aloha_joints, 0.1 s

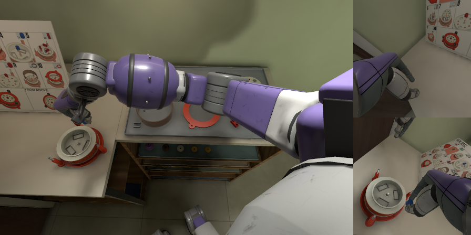R joints 69 15 -62 98 37 -69 18, 484 94 98, 2 2 -100, 66 75 3, 4, tips 15 33 124, 16 59 125, 7 45 63, -10 43 56. L joints 92 67 -84 108 41 -81 93, 511 364 133, 0 0 -100, -71 -71 0, 9, tips 15 -29 124, 15 -64 125, 7 -43 74, -10 -40 66. Torso joints 462. Base. Head -29 60. Camera 130 -33 533, 44 -25 -86, -49 -87 0
[1.614, 1.164, -1.472, 1.884, 0.716, -1.405, 1.628, 0.10, 0.015, -0.029, 0.124, 0.015, -0.064, 0.125, 0.007, -0.043, 0.074, -0.010, -0.040, 0.066, 1.206, 0.259, -1.079, 1.706, 0.652, -1.206, 0.316, 0.04, 0.015, 0.033, 0.124, 0.016, 0.059, 0.125, 0.007, 0.045, 0.063, -0.010, 0.043, 0.056, 0.462, 0.000, 0.000, 0.000, -0.510, 1.041]

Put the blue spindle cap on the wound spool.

[1.615, 1.165, -1.472, 1.885, 0.717, -1.406, 1.628, 0.09, 0.015, -0.029, 0.124, 0.015, -0.064, 0.125, 0.007, -0.043, 0.074, -0.010, -0.040, 0.066, 1.228, 0.177, -1.130, 1.629, 0.739, -1.147, 0.163, 0.00, 0.016, 0.040, 0.123, 0.017, 0.053, 0.124, 0.007, 0.045, 0.064, -0.010, 0.042, 0.056, 0.462, 0.000, 0.000, 0.000, -0.511, 1.040]
